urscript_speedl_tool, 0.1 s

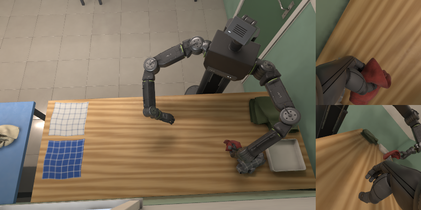R 71 1343 445, 14 99 -1, 99 -14 -9, 35, tips 12 16 105, 18 63 105, 3 63 105, -11 64 102, -23 65 92. L 476 1290 245, 15 62 77, 12 -79 60, 13, tips 14 -25 105, 18 -51 106, 3 -50 105, -11 -47 103, -24 -47 92. Base. Camera 2217, 0 92 38, 100 0 0

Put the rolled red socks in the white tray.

speedl(in_tool([0.000, 0.000, 0.000, 0.00, 0.00, 0.00]), a=5) # right
rq_move(145) # right
set_thumb([0.000, 0.000, 0.000]) # right
set_index([0.000, 0.000, 0.000]) # right
set_middle([0.000, 0.000, 0.000]) # right
set_ring([0.000, 0.000, 0.000]) # right
set_little([0.000, 0.000, 0.000]) # right
speedl(in_tool([-0.004, -0.002, 0.000, 0.00, 0.00, 0.00]), a=5) # left
rq_move(255) # left
set_thumb([0.000, 0.000, 0.000]) # left
set_index([0.000, 0.000, 0.000]) # left
set_middle([0.000, 0.000, 0.000]) # left
set_ring([0.000, 0.000, 0.000]) # left
set_little([0.000, 0.000, 0.000]) # left
set_base([-0.028, 0.074, -0.02])
